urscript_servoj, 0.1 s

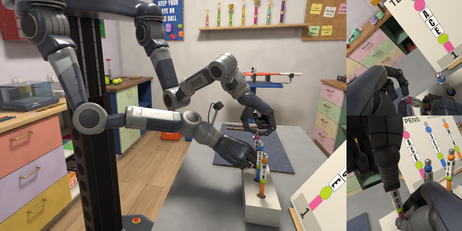R joints -18 32 -40 53 -38 -34 124, 597 154 77, 38 65 -66, 91 -40 14, 0, tips 16 35 124, 16 56 126, 7 44 64, -10 42 57, -22 41 52. L joints -4 33 -12 81 -17 -85 40, 595 161 159, 1 0 -100, -89 -45 -1, 0, tips 11 -35 107, 25 -55 108, 6 -45 79, -10 -41 70, -22 -39 63. Torso joints 667. Base. Camera 826 -493 412, -64 72 -28, 75 66 -2
servoj([-0.3164, 0.5556, -0.6970, 0.9297, -0.6656, -0.5857, 2.1648]) # right
rq_move(254) # right
set_thumb([0.016, 0.035, 0.124]) # right
set_index([0.016, 0.056, 0.126]) # right
set_middle([0.007, 0.044, 0.064]) # right
set_ring([-0.010, 0.042, 0.057]) # right
set_little([-0.022, 0.041, 0.052]) # right
servoj([-0.0671, 0.5837, -0.2144, 1.4218, -0.3040, -1.4913, 0.6923]) # left
rq_move(255) # left
set_thumb([0.011, -0.035, 0.107]) # left
set_index([0.025, -0.055, 0.108]) # left
set_middle([0.006, -0.045, 0.079]) # left
set_ring([-0.010, -0.041, 0.070]) # left
set_little([-0.022, -0.039, 0.063]) # left
set_torso([0.667])
set_base([0.000, 0.000, 0.0000])

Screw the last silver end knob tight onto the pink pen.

servoj([-0.3148, 0.5537, -0.6974, 0.9332, -0.6649, -0.5866, 2.1625]) # right
rq_move(255) # right
set_thumb([0.016, 0.042, 0.122]) # right
set_index([0.017, 0.048, 0.123]) # right
set_little([-0.021, 0.040, 0.052]) # right
servoj([-0.0665, 0.5825, -0.2141, 1.4226, -0.3037, -1.4912, 0.6919]) # left
rq_move(254) # left
set_thumb([0.009, -0.036, 0.107]) # left
set_index([0.027, -0.055, 0.108]) # left
set_base([0.000, 0.000, 0.0001])
